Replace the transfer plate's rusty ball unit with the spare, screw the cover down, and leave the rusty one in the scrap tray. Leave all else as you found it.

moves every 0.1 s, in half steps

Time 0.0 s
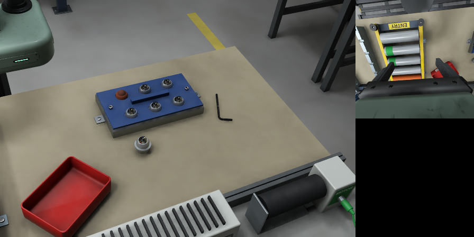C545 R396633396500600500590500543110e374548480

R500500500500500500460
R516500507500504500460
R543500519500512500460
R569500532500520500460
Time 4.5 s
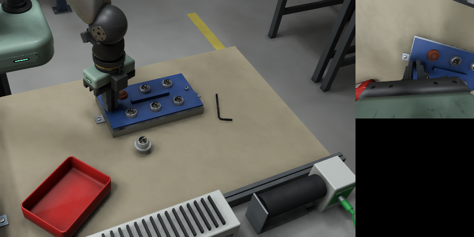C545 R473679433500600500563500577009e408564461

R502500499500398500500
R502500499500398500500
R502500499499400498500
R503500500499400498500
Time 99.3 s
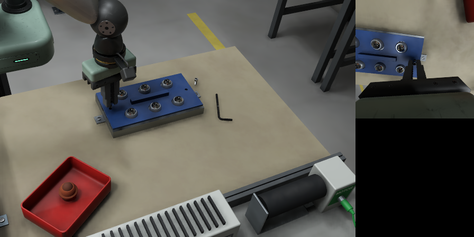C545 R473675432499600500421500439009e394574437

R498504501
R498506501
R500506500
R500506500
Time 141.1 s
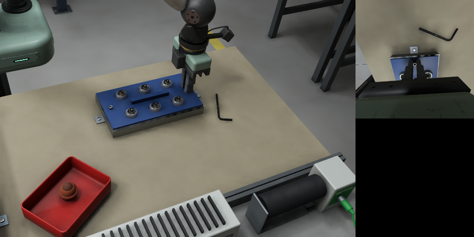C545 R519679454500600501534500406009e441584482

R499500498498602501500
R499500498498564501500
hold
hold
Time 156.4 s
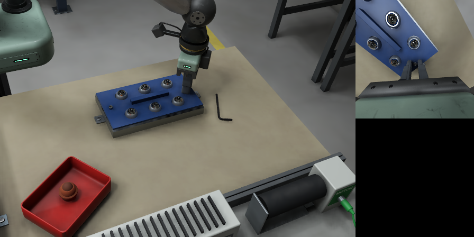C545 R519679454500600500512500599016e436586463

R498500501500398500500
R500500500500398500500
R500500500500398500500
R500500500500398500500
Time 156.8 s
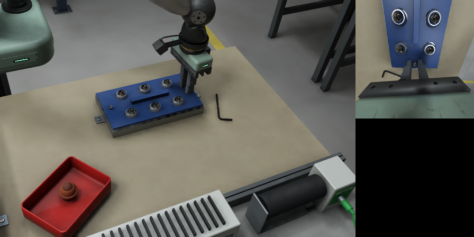C545 R519679454500600500439500579016e434588457

R500500500500398500500
R500500500500398500500
R500500500500396500500
R500500500500404500500
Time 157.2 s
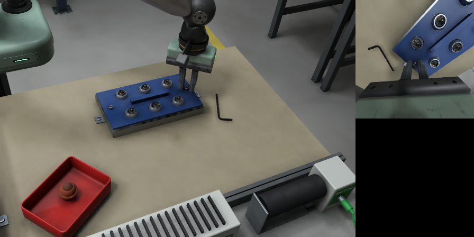C545 R519679454500600500401500513016e433591452

R500500500500442500500
R500500500500480500500
hold
hold
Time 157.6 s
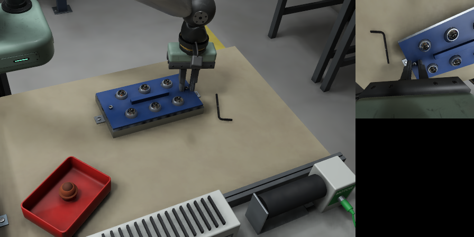C545 R519679454500600500401500486016e433592450

R500500500500524500484
R500500500500550500500
R501500502500574500500e503494513
R498500501500594500500
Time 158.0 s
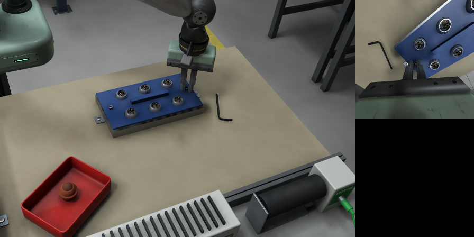C545 R519679454500600500402500520009e433591452

R500500500500600500500
R500500500500602500500
R500500500500602500500
R500500500500602500500
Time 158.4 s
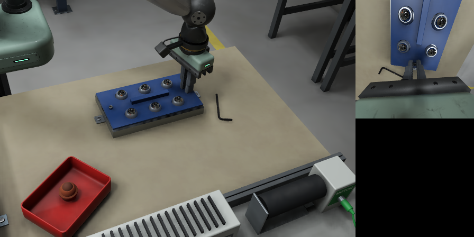C545 R519679454500600500444500583009e434588458

R500500500500602500500
R500500500500602500500
R502500499500602500500
R502500499500602500500
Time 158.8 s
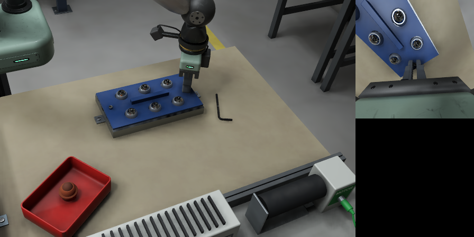C545 R519679454500600500518500598009e436586464

R502500499500602500500
R502500499500602500500
R500500497498602501500
R500500497498602501500
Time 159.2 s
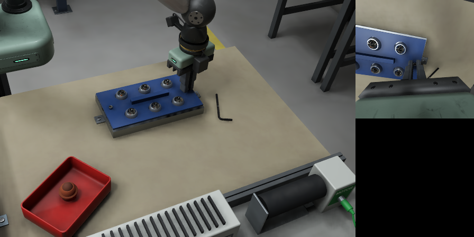C545 R519680454500600500582500558009e438585470

R500500497500602500500e505496519
R500500497499602498500
R500500497497602500500
R500500497498602501500
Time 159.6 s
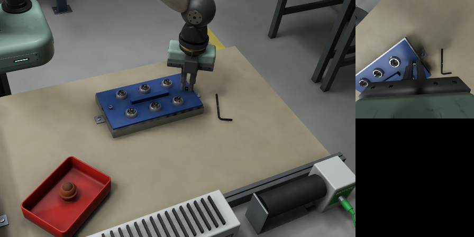C545 R519680454500600500599500484009e439584475

R499500498500602500500
R497500497500602500500
R497500497498602501500
R497500497498602501500
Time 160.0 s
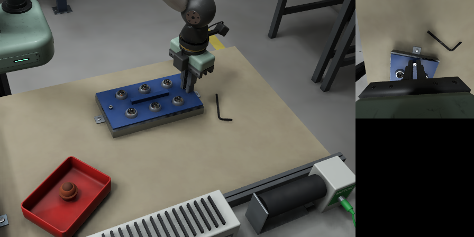C545 R519680454500600500559500419009e441584481

R497500497498602501500
R499500498498594501500
R497500500498558501500
R497500500500520500500
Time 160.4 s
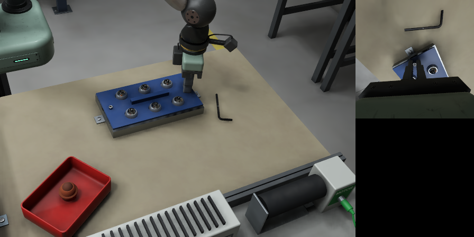C545 R519680454500600500499500400009e442585486

R497500500500504500500
hold
hold
R497500500500498503511
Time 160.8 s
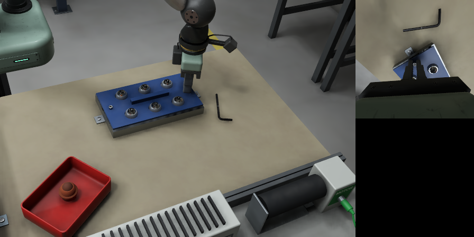C545 R519680454501600500497500400009e442584486

hold
hold
hold
R500496500
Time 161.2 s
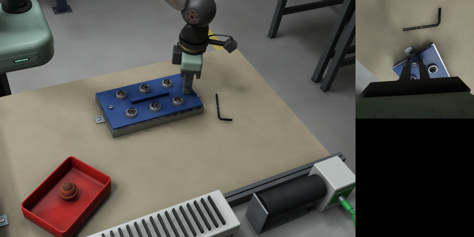C545 R519679454500600500498500400020e442585486

R500474500
R506454495499500496500
R532454479499498483500
R559468458499498470500
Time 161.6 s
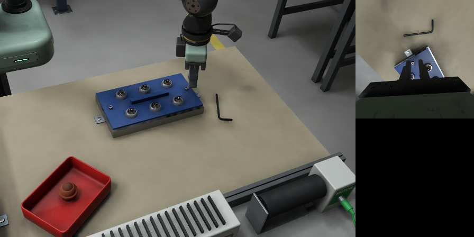C545 R524671451508600500499500400020e440582485

R577488443500496462500
R582506439501496456500
R580524443500496452500
R569538452500498452500
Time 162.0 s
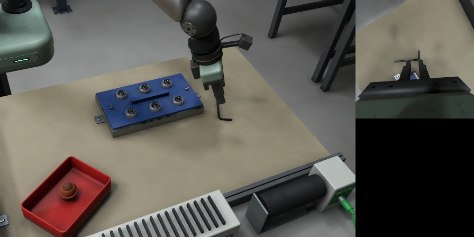C545 R541673439540592501501500400020e441586476

R543546471498498463500
R518546488498500476500
R506528498500500487500
hold
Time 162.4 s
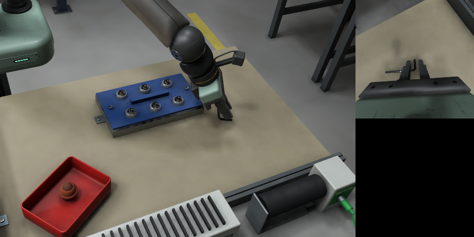C545 R545681436554584501501500400020e440589468

hold
hold
R500512500
R500522503502500499500
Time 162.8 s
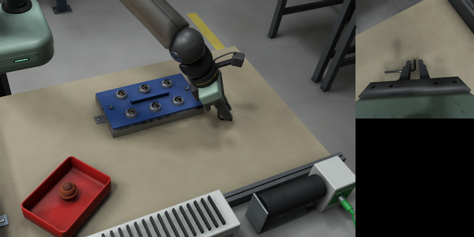C545 R545682436554584501502500400020e440589467

R500526503
R500520500
hold
R500502500
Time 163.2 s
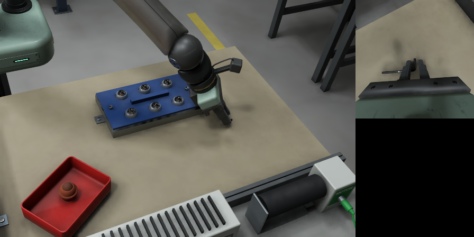C545 R545686436554584501502500400020e441591466

hold
hold
R500500500500500500480
hold
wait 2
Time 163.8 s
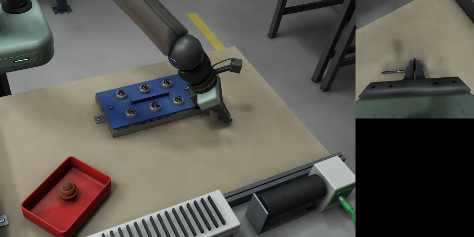C545 R545686436554584501502500400005e441591466

R500490500
R500472500
R500460503499492506500
R498458504498478514500
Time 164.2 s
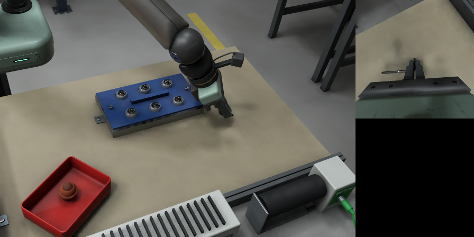C545 R545681437553585502504500400005e440589467

R494460502496464524500
R488460502494452531500
R480466501491446533500
R470472498488444533500
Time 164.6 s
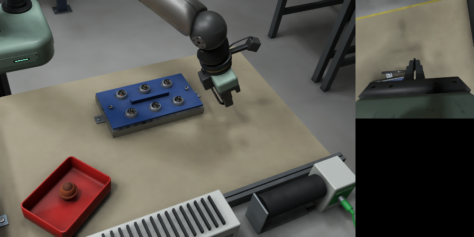C545 R543672437531594512537499407005e444595466

R463480499486442527500
R459488497485440522500
R452494495485438520500
R448498493483438517500
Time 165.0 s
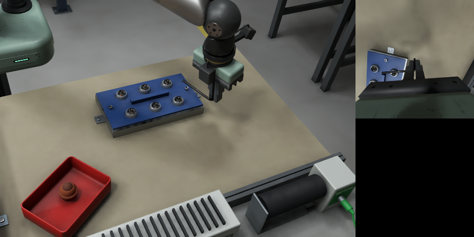C545 R534669436509599509574500433005e446599466

R447500491483438514500
R450500492482438512500
R451502490479438509500e472450513
R451498490478438505500
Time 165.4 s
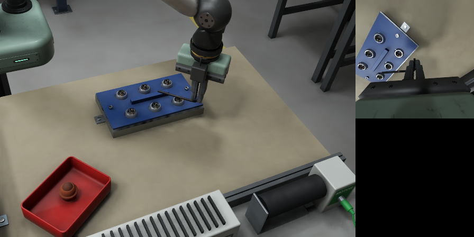C545 R522669434499600496597500475005e441589469

R450498489477436503500
R454498491478438502500
R457498491479438499500
R456498489478438495500
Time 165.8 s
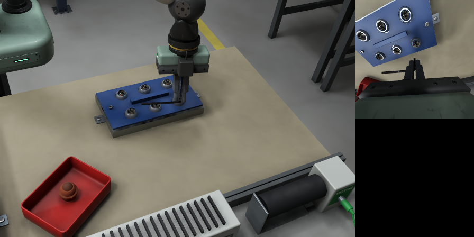C545 R512669431505598480597500523005e431576472

R455498492478438492500
R458498493480438491500
R459498494483438488500
R459496494484438487500
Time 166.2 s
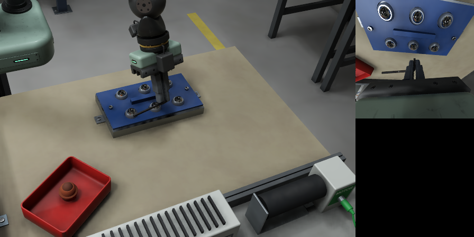C545 R503669430524593471576500565005e418565474

R461496496485438484500
R460498498488438482500
R464498500492442483500
R469498499495452484500
